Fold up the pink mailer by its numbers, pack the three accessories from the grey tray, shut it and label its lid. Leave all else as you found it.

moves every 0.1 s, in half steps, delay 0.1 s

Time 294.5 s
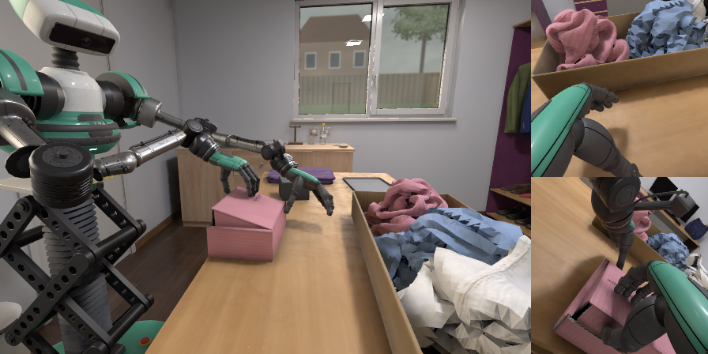C512 R480554451512599503599488489052t516512624i521578626m505580625r488575621l473577609e406525381 L529567446497585447400502508096t514518621i521395624m504394625r488393621l472395602e439515525

R495522502502500526500t499490500i500513500m499512500r500514500l500514499e511492514 L513498497
R496522500502500514500t499489500i500513500m499515500r500516500l500514498 L521494499t500497502
R498520499501500507500m499515500 L524490506500502500500t501492504
R500516500m500513500 L524480523t501491504
R500512500l500502500 L523470543
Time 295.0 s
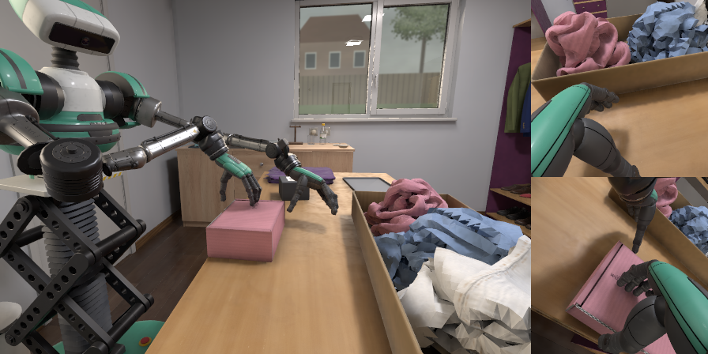C512 R478558452491599506599510488074t515502624i521592626m504591625r488591622l473593608e408524384 L532566445497585447400502508096t514520620i521395624m504394625r488393621l472395602e440514521

Rm500510501 L520464557
R503512499 L517462558
L514470548
L509480531
L506490514
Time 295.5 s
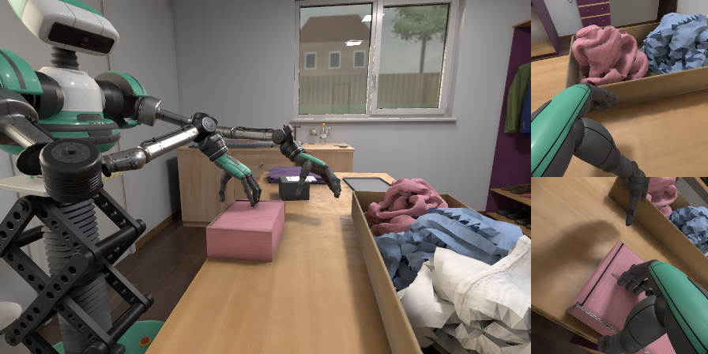C512 R477559452491599506599509488078t515500624i521593626m503593624r488594621l473594608e408524384 L537558458497585447400502509096t515512623i521395624m504394625r488393621l472395602e440510528

Rm501510502
hold
hold
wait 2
L504506500
L505506498
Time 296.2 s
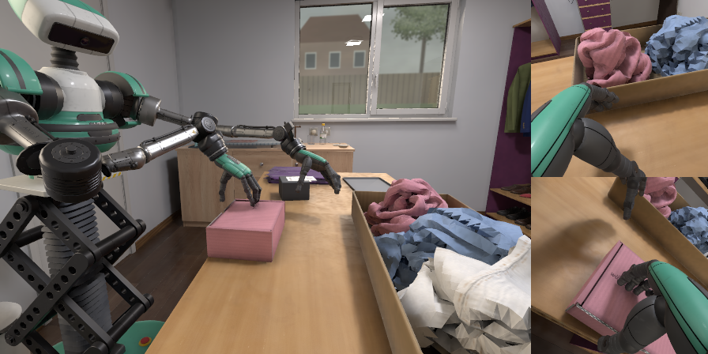C512 R478559452492600506599509488078t515500624i521593626m504593625r488594621l473594608e408524384 L538555461497585447400502509096t515512623i521395624m504394625r488393621l472395602e440510529

Rm501510501
hold
hold
R503504499 L488498514504502500500t500496501i500508501m500504500r500505500l500503502
R503490499501500503500m502511501 L472492533510506498500t500490501i500514501m500510500r500510500l500507504
